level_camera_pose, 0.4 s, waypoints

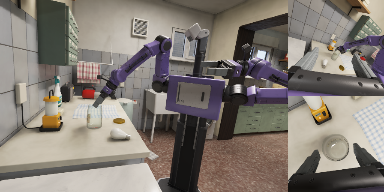R -258 219 856, -54 84 -2, -3 0 100, 94. L 270 -37 643, -99 7 9, 6 -32 94, 94. Camera 373, 2 17 98, 100 -9 0
R435555464446584498497500600094 L567491411401507509506468594094

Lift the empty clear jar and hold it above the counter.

R431562464445584498497500600094
